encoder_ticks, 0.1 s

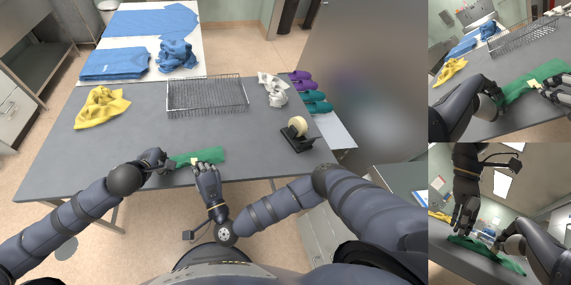R joints 44 21 -116 106 -68 -94 116, 415 30 889, 84 32 -44, 45 4 89, 0, tips 12 43 125, 19 49 125, 3 50 127, -12 47 122, -27 49 109. L joints 16 43 -48 131 8 -76 72, 434 128 878, 10 -23 -97, -99 -11 -7, 16, tips 15 -31 124, 21 -62 125, 4 -62 125, -12 -63 122, -27 -64 110. Torso joints 736. Base. Head -6 54. Camera 123 -7 1437, 58 -6 -81, -10 -99 0
2543,2288,723,3249,1277,980,3365,0,12,43,125,19,49,125,3,50,127,-12,47,122,-27,49,109,2232,2533,1506,3533,2140,1184,2868,16,15,-31,124,21,-62,125,4,-62,125,-12,-63,122,-27,-64,110,736,0,0,2048,1982,2666

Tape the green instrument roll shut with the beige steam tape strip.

2543,2288,723,3249,1277,980,3365,0,17,67,116,19,36,120,4,41,122,-12,47,122,-27,50,109,2229,2540,1509,3538,2142,1186,2868,16,15,-30,125,21,-63,125,4,-63,125,-12,-63,122,-28,-64,110,736,0,0,2048,1980,2665
